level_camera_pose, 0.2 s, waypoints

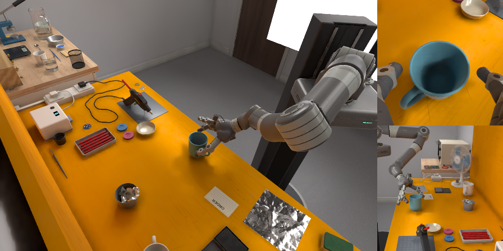R 92 795 752, -78 62 7, 9 0 100, 125, tips 0 -75 176, 30 123 159, 0 73 178, -30 124 158. Camera 889, 3 68 73, 100 -5 0
R523699438422562507509500600125t500500500i500500500m500500500r500500500

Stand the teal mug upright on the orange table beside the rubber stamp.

R524691438422562507509500600126i500502498r500501499
